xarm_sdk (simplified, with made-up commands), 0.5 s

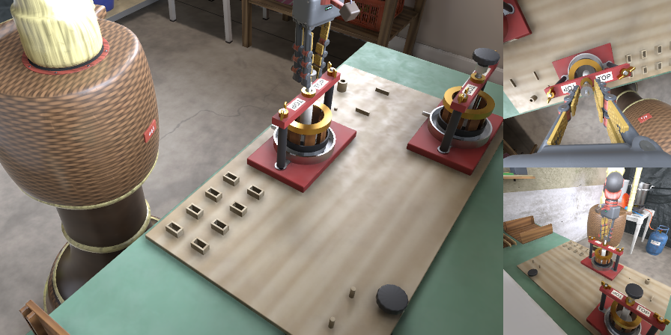R 555 81 992, -2 0 -100, -59 -80 1, 31. Camera 663 -780 1530, -19 70 -69, 96 26 0
arm.set_servo_cartesian([555.1, 81.4, 992.4, 179.2, 1.0, -36.5])
arm.set_gripper_position(199)

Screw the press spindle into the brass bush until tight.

arm.set_servo_cartesian([554.9, 81.7, 991.8, 179.7, 1.4, -3.6])
arm.set_gripper_position(135)
